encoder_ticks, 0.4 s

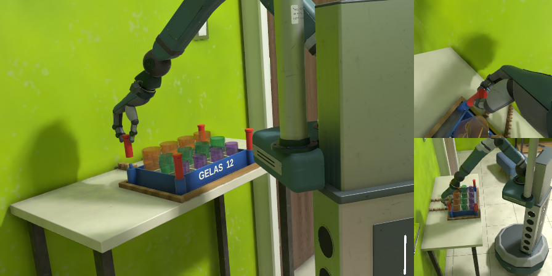R joints -50 30 103 10 8, 428 477 148, -6 6 -100, 72 69 0, 15, tips 15 32 124, 21 63 125, 4 62 125. Torso joints 612. Base. Camera -848 504 411, 96 -19 -22, -22 -97 -8
1474,2390,3222,2158,2143,15,15,32,124,21,63,125,4,62,125,612,0,0,2048

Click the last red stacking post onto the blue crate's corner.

1476,2402,3221,2148,2143,0,16,40,121,21,58,124,4,59,124,612,0,0,2048
